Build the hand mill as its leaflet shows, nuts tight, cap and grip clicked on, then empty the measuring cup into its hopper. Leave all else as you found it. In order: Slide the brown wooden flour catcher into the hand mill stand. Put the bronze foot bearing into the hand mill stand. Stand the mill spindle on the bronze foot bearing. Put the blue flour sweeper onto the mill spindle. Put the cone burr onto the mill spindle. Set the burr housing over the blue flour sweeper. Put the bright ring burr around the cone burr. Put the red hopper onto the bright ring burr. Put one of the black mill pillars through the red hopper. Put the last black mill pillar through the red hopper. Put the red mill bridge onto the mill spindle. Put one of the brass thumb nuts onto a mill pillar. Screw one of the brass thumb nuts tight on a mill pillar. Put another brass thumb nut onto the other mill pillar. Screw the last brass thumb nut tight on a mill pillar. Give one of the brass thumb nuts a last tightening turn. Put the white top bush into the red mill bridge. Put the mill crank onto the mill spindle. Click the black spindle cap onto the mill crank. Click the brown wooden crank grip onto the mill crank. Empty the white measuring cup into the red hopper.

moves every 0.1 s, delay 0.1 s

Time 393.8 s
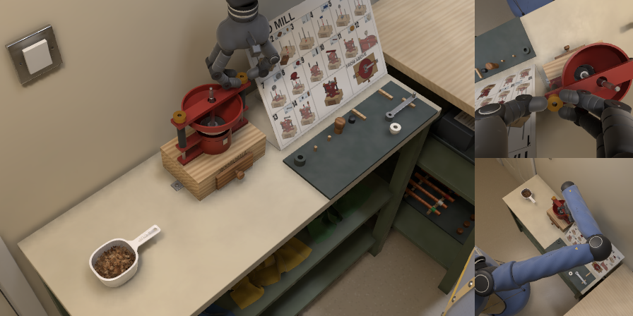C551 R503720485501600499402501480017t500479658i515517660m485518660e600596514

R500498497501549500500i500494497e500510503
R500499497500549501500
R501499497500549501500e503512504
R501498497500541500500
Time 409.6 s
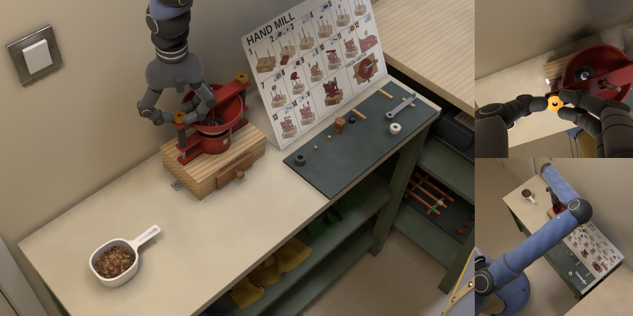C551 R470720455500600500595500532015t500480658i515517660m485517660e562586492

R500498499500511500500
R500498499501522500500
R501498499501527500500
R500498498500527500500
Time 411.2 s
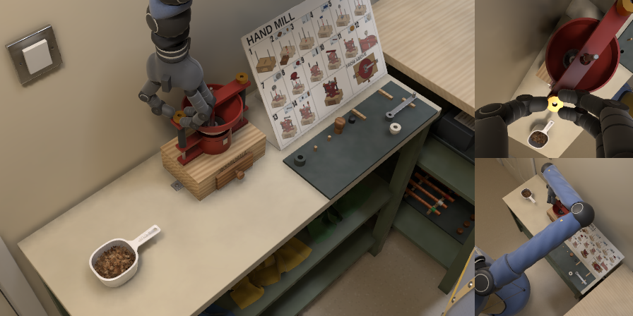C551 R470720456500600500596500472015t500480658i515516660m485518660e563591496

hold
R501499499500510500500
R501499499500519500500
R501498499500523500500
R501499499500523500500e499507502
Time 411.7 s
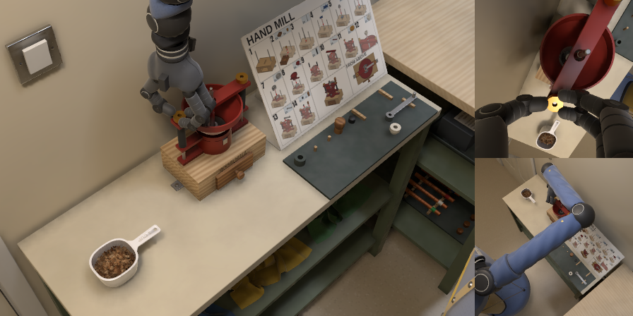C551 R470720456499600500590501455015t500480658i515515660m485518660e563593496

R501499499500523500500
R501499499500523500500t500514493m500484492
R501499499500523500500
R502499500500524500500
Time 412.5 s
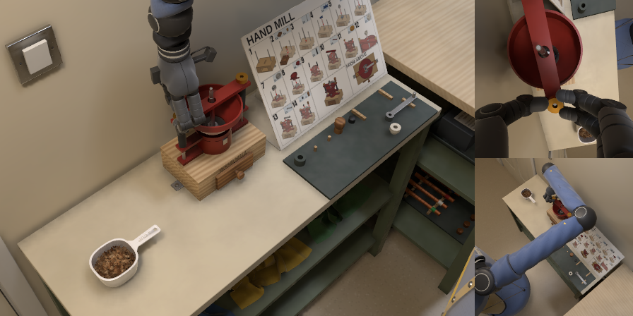C551 R471720456500600501542501409013t500480657i515512659m485520660e564598499

R500498498500513499500
Ri500495496m500480490
R499498498500502500500
hold
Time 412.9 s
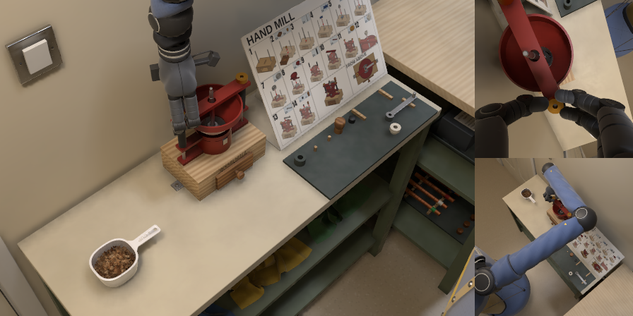C551 R471720456500600500527500404013t500480657i515511659m485520660e565600499

hold
R499498498500499499500t500510495i500497497m500484492
R498498497t500503499i500499499m500494498
R498497497500498499500t500499500i500501500m500500501
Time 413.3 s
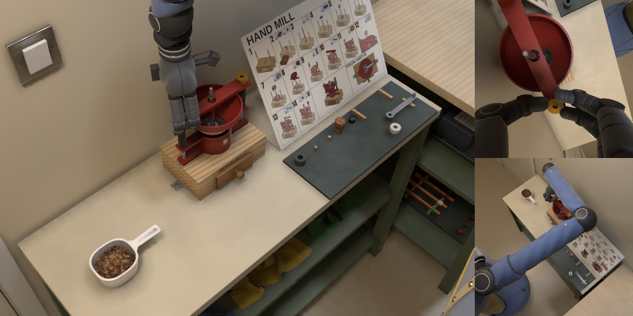C551 R471720456500600500528500404013t500480657i515511659m485521661e565600500

R498497497500498500500t500498500i500502500m500502500
R498495497500497500500t500497500i500504500m500503500
R498492497500496500500t500496500i500505499m500504499
R498488497t500490501i500515499m500509499e499490496
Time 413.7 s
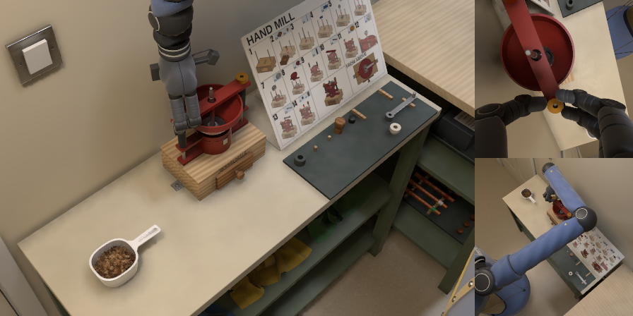C551 R471720457500600500531500405019t500477658i515512660m485524661e565599499

R499484496t500494501i500518498m500508499e499484494
R500481495i500519499m500504500e499482493
R501486498i500507500m500499500e499485494
Ri500500501
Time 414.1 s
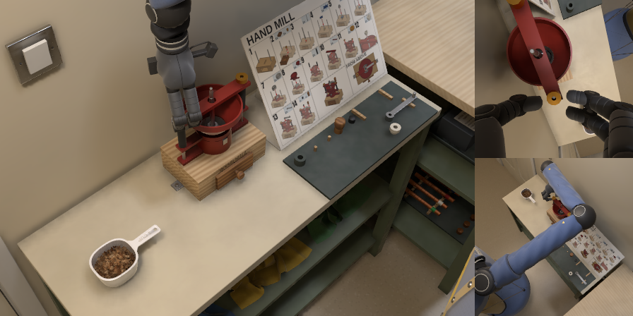C551 R471715455500600500533500406039t500470658i515531659m485531660e565593497

R500497501m500498500
Ri500497501
hold
R502497498
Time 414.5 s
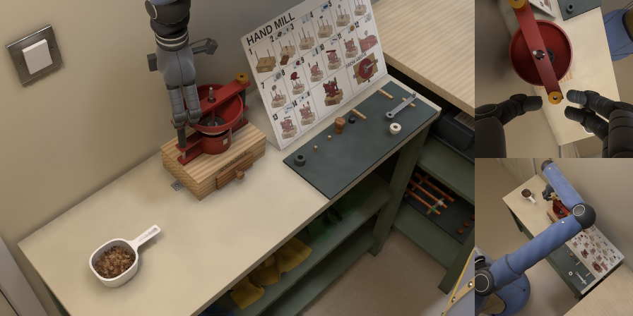C551 R471714456500600500533500406036t500470659i515529660m485529660e565591497

R510493501500499500500
R521489505500498500500
R535486510500496500500
R546486514500493500500
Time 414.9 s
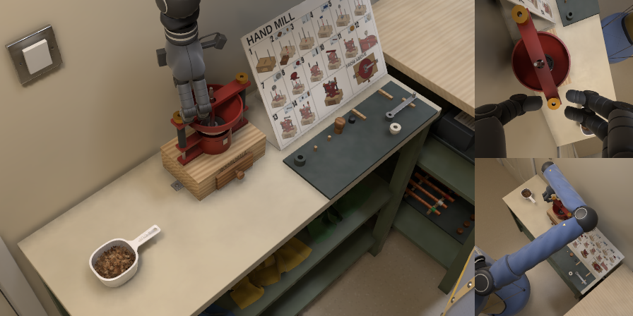C551 R477711458500600500535500406036t500470659i515528660m485529660e570589499

R553490516500491500500e547494521
R555496516500491499500e548496520
R555503515500491499500e547503519
R554510514500490499500e547508519
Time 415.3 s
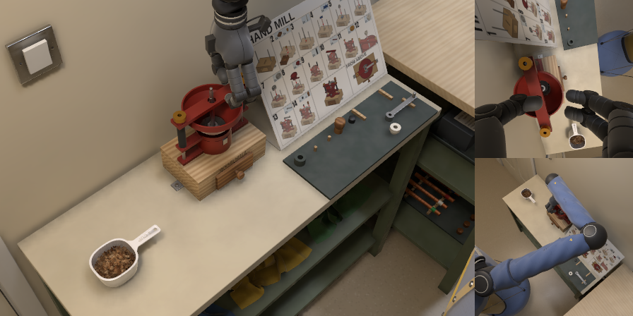C551 R500708465499600500547500412036t500470659i515528660m485529660e590586508

R554517514500490499500
R553520514500491499500
R552523514500491499500
R551525513500491499500e544520513
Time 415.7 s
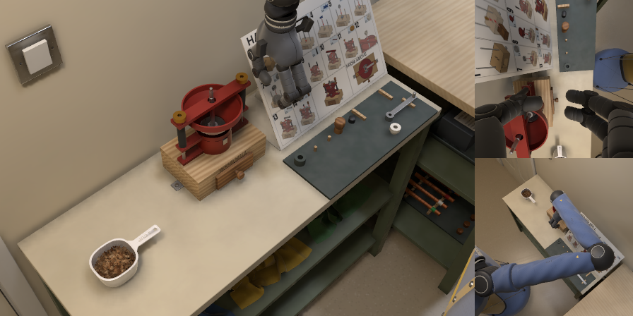C551 R523716472499600500559500419036t500470659i515528660m485529660e612591516

R550528512500492499500e544520511
R548528511500492499500
R548529512500492499500
R548530512501492500500
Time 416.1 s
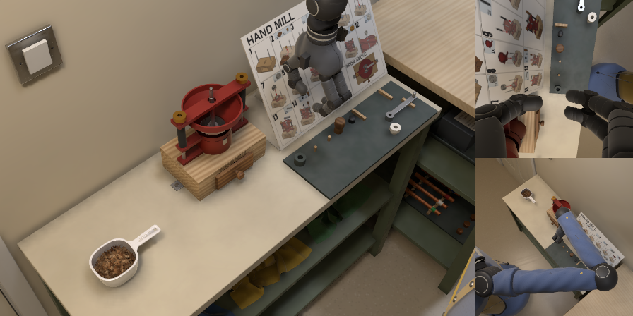C551 R544728477500600500569500427036t500470659i515528660m485529660e631600521

R549531512501492500500
R548530512500491500500e550526501
R549529511500491499500
R549528511501492499500
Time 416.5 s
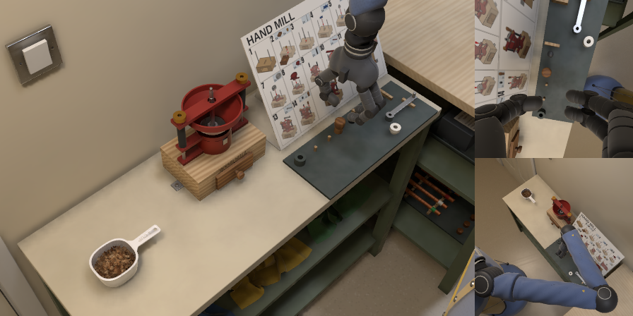C551 R565742483500600499578500437036t500470659i515528660m485529660e653611523

R550528512501492500500
R550526513500492500500
R548523512500493500500
R543519511501495500500
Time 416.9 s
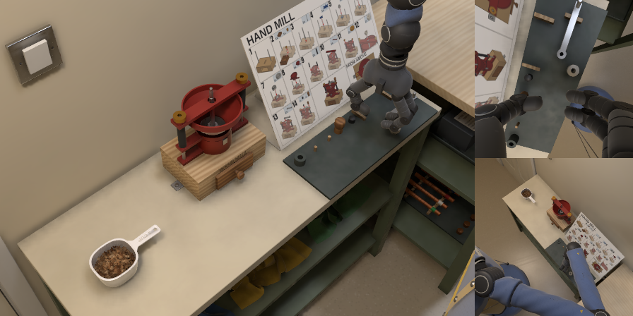C551 R587754489500600499585500447036t500470659i515528660m485529660e678624519

R533512508e544524485
R522506505e531517488
R511502502500500499500e516509493
R503500500e506503498
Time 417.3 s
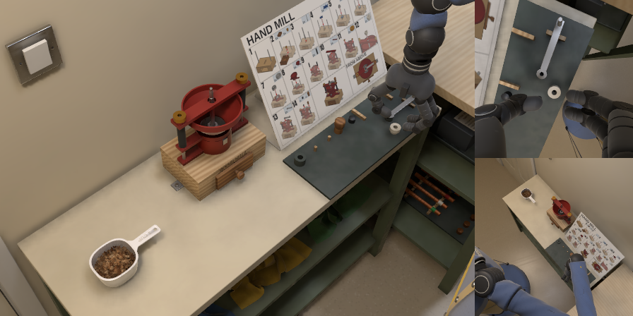C551 R600760492500600500586500450036t500470659i515528660m485529660e697634513

Re501501499
hold
hold
R500505501501499500500
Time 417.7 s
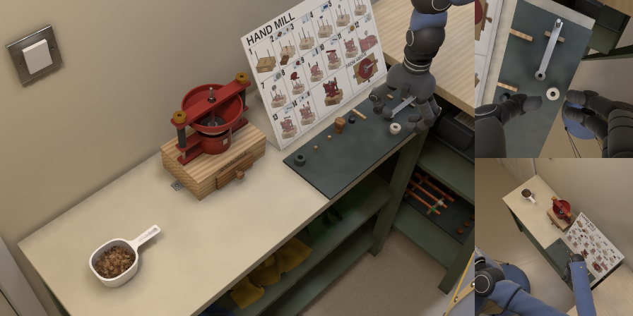C551 R600760492500600499586499450036t500470659i515528660m485529660e697634512

R499511502501498500500
R498514501
R499514500
R501513499
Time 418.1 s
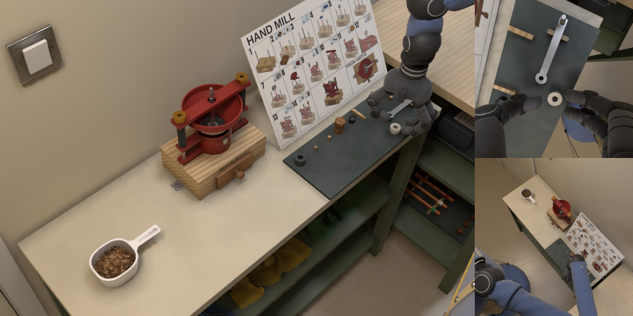C551 R599765493501600500587499451036t500470659i515528660m485529660e695634514

R500510499
R500505498
R500501498
hold
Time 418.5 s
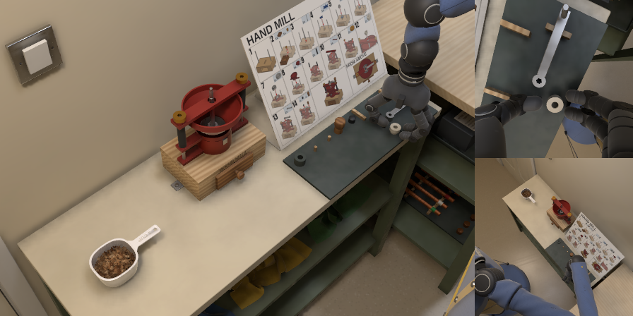C551 R599770493501600500587500451036t500470659i515528660m485529660e693635515

hold
R500498499t500504500i500495500m500495500
hold
Rt500504500i500495500m500495500
Rt500503500i500495500m500495500
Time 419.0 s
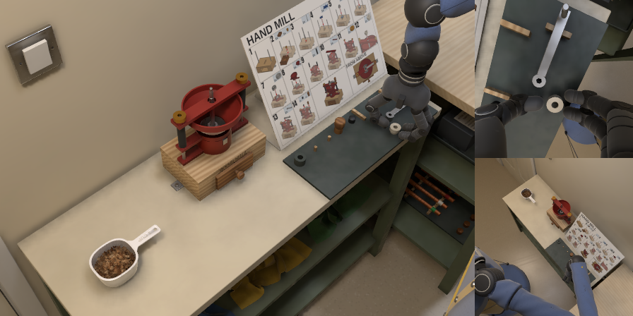C551 R599769493500600500587500451030t500473659i515525660m485525660e693635514

Ri500495500m500495500
Rt500503500i500495500m500495500
Rt500503500i500495500m500495500
Rt500504500i500495500m500495500
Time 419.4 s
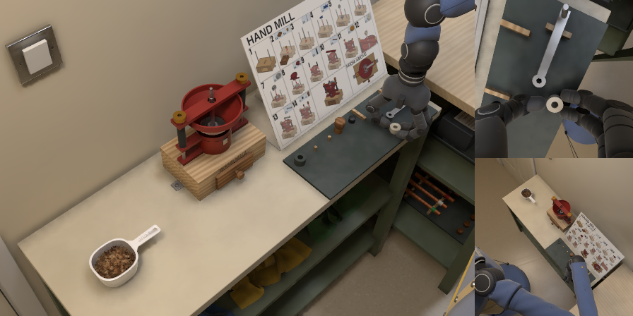C551 R599769493500600500587500451021t500476659i515519660m485520660e693635514

Rt500499500i500495500m500500499
Rt500501499i500499499m500498499
Rt500505497i500497498m500496498
Rt500507496i500497497m500495498
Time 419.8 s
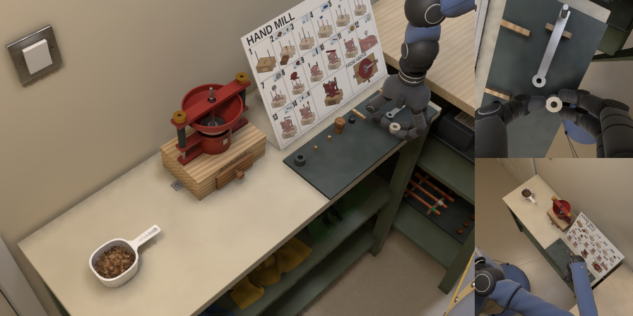C551 R599769493500600500587500451019t500476659i515516661m485518660e693635514

Rt500506497
Rt500506498i500495498m500495498
hold
hold
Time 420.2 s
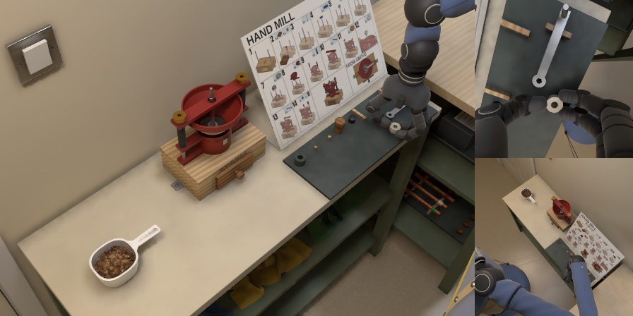C551 R599769493500600500587500451016t500478658i515516660m485517660e693635514

R497487498
R492476497
R477471494501501500500t500506497m500495498
R461471492501503500500t500507497i500494497m500494498
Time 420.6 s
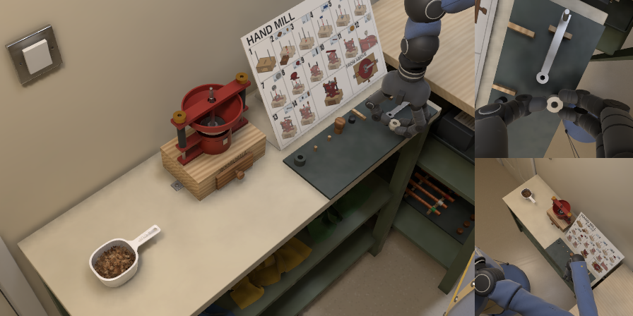C551 R598765493500600500587500451016t500478658i515516660m485517660e693634514

R451469490500504499500t500508497i500493497
R449468490500505500500t500508496m500493497
R450467491500505500500
R451466491500505500500
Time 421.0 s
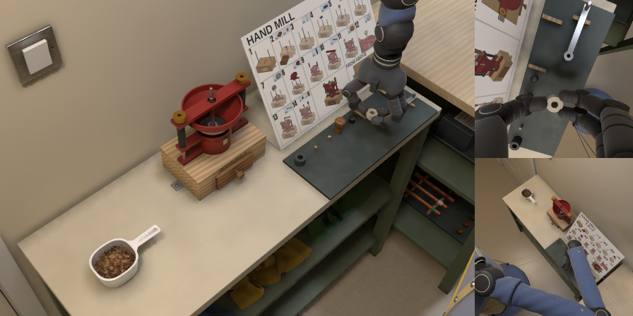C551 R579752490500600501584500446015t500479658i515516660m485517660e673626521

R451466491500505500500e452477506
R450466491500505500500e451477503
R449466491500505500500e453477501
R450467490500505500500e455479499
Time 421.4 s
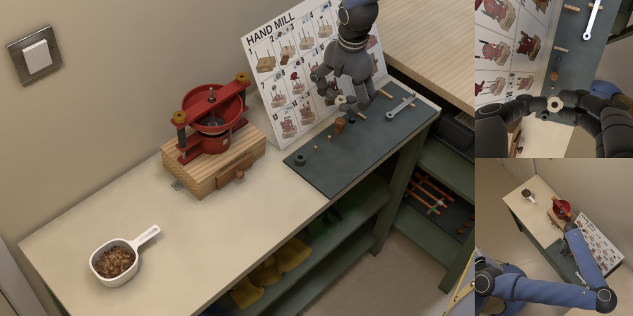C551 R557738487500600501580500440015t500479658i515516660m485517660e650616524

R450467490500505501500e456479496
R450468489500505501500e456479494
R449469488500505500500e454482493
R449470487500504500500e453479490
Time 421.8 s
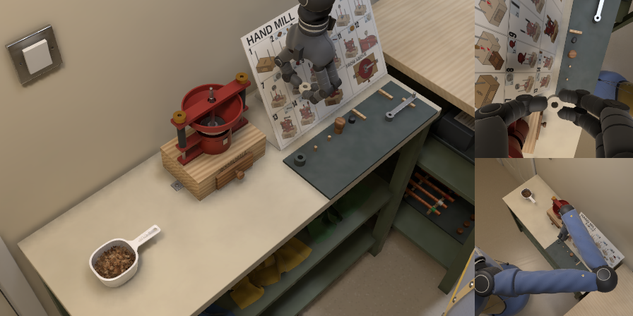C551 R535725483500600501575500434015t500479658i515516660m485517660e629606522

R448472486500504500500e453473486
R448472485500504501500e454463480
R449473485500504501500e454468478
R449473484500503501500e456478479
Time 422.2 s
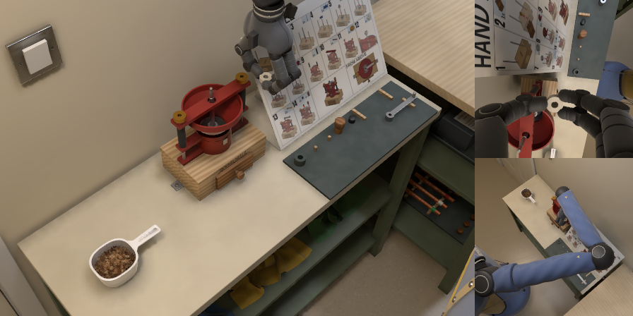C551 R513713478501600501571500429015t500479658i515516660m485517660e607593515

R451477484500502501500e458487481
R456480485500502501500
R469489489
R483498493
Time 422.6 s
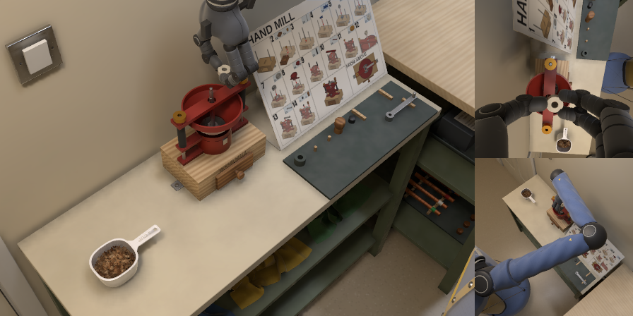C551 R491703472500600500568500427015t500479658i515516660m485517660e589585507

R493501497
hold
hold
hold
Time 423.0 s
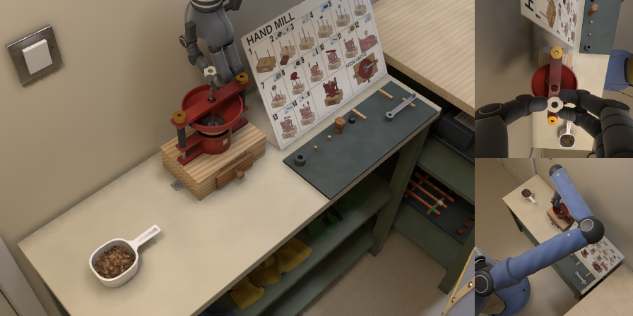C551 R486703471500600500568500426015t500479658i515516660m485517660e585585505

hold
Rt500507497i500492496
hold
hold
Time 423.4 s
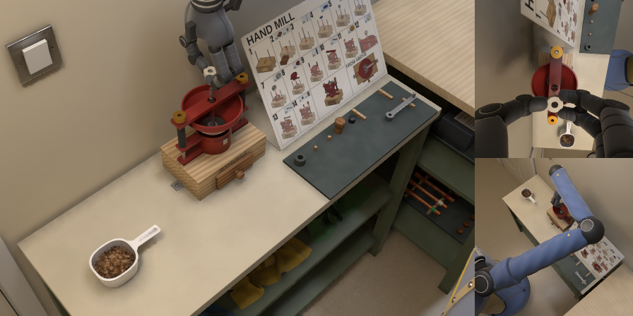C551 R486703470500600500568500426015t500479658i515516660m485517660e585585505

hold
R501505499500500499500
R501512500
R500514500
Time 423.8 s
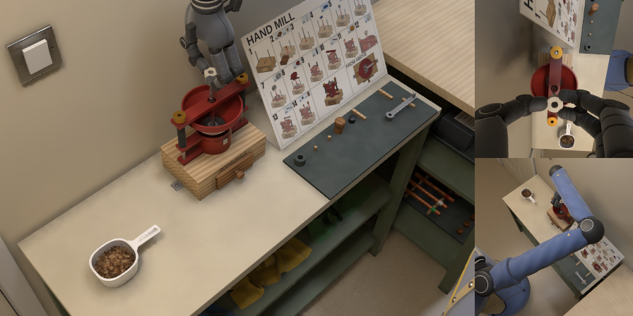C551 R487705470501600500568500426015t500479658i515516660m485517660e584586505

R500511499
R501506498
hold
hold
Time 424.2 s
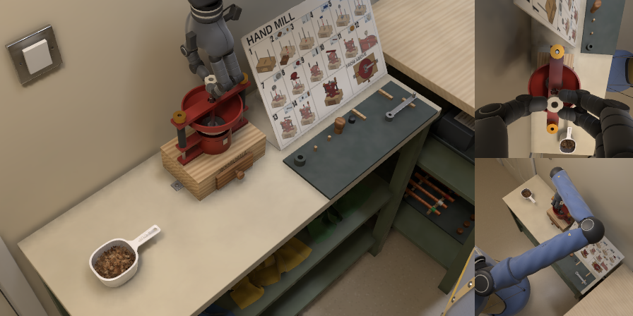C551 R487709471501600500568500426015t500479658i515516660m485517660e583589506

hold
hold
R499499499
R499500499
R500501499
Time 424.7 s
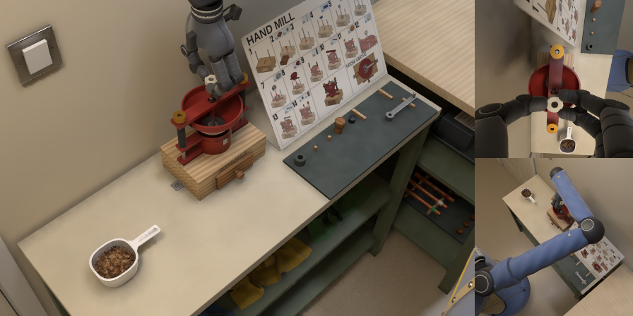C551 R486709471501600500568500426015t500479658i515516660m485517660e583589506

hold
R500500499
R500500498
R500500498
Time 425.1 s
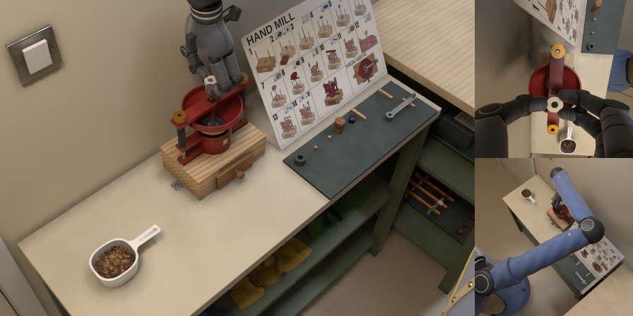C551 R486710471501600500568500426015t500479658i515516660m485517660e583589506

R501500498
R501501499
hold
R500500499
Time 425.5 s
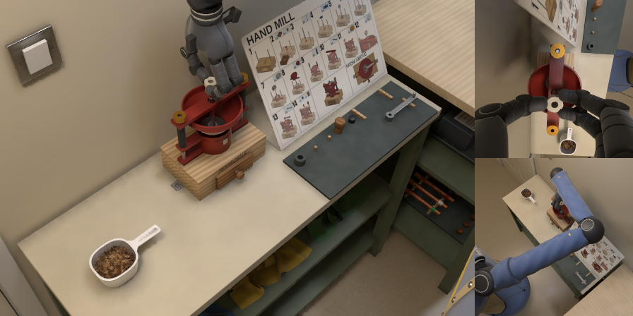C551 R486711471501600500568500426015t500479658i515516660m485517660e583590506

R500501498
R500502498
R501503499
R501504499
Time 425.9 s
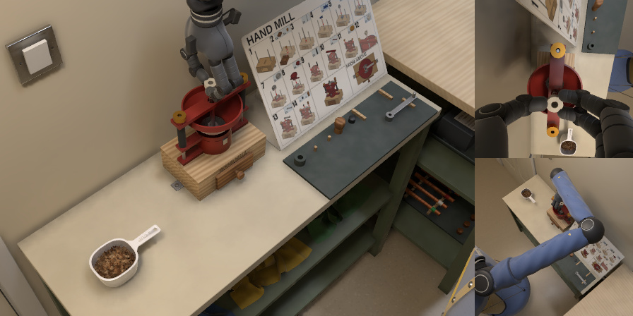C551 R486712471501600500568500426015t500479658i515516660m485517660e582590506

R501504498
R500504498
R500504498e497502499
R501504499
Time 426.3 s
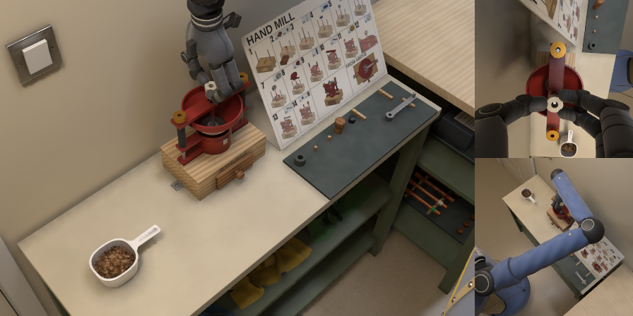C551 R486714471501600500568500426015t500479658i515516660m485517660e582592506

R501503499
R500504498
R500504498t500507498m500492496
R500504498
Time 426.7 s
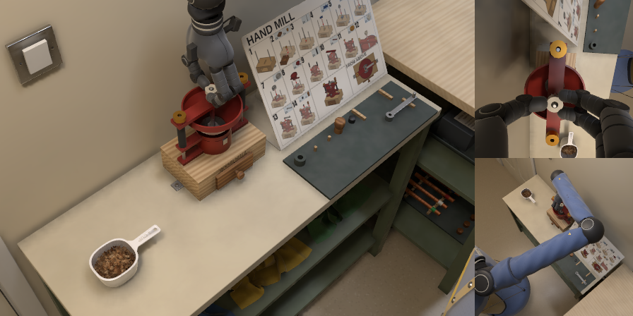C551 R486717471501600500568500426015t500479658i515516660m485517660e581592506

R501503499
R501502499
R500501499
R500501498
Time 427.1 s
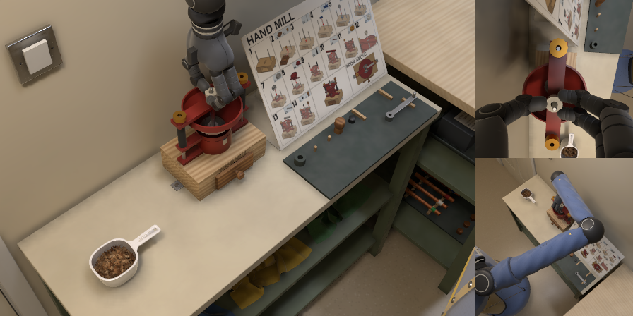C551 R487719471501600500568500426015t500478659i515515660m485516660e581593506

hold
R501500499
R501500499
R500501499
